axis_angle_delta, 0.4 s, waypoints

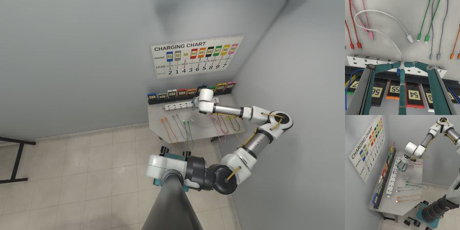R 500 -87 131, 19 9 -98, 0 100 9, 12, tips 0 -12 198, 11 5 199, -11 6 198. Base. Camera 37 2 1082, 35 8 -93, 20 -98 0

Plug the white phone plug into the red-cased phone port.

position: 1.5 7.8 2.7; rotation: 0.28 -0.27 -0.92 9.5; gripper: 0.0; thumb: 0.0 0.4 -0.2; index: -0.6 -0.6 -0.3; middle: 0.0 0.0 0.0
